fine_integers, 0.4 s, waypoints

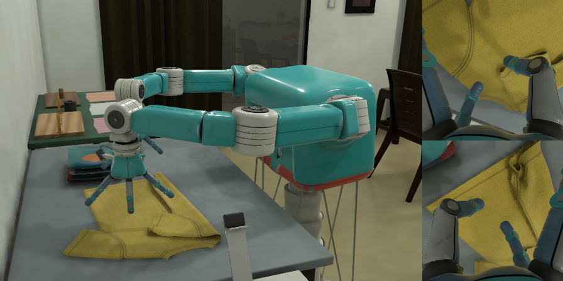R 547 -58 84, 0 1 -100, -37 93 1, 35, tips 0 -24 123, 96 0 109, 0 24 123, -95 0 110. L 600 207 81, 0 1 -100, -14 -99 -1, 42, tips 0 28 123, 96 0 109, 0 -28 123, -97 0 108. Base. Camera 728 1150 539, -31 -90 -31, -94 33 0
54738,-5788,8400,-5864,30805,106,3485,0,-2380,12314,9598,0,10877,0,2444,12312,-9506,0,10964,60022,20727,8144,-31244,2192,78,4227,0,2764,12344,9586,0,10891,0,-2803,12308,-9659,0,10825,0,0,0

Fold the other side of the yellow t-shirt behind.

54883,-5745,8257,-5631,30846,67,3496,0,-2466,12315,9553,0,10921,0,2414,12304,-9682,0,10795,60128,20805,8018,-31250,2180,117,4230,0,2761,12348,9530,0,10944,0,-2827,12321,-9578,0,10843,6121,-169,589
